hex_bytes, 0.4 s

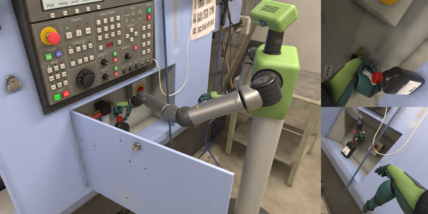R 289 870 1451, -51 85 11, -84 -52 17, 96, tips 15 -12 123, 21 105 124, 4 107 125, -13 107 122, -28 104 102. L -247 845 1283, -39 90 -19, 72 17 -68, 40, tips 19 -25 123, 23 -81 126, 5 -78 126, -10 -43 56, -22 -41 51. Camera 1069, -1 51 86, 100 1 0

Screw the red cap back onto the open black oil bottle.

8008008008008008000008008008008008008008008008008008008008008008007FA80B7D7A3751DC1F78D7E384480D80183080A80980E80180281486E80C81F83E
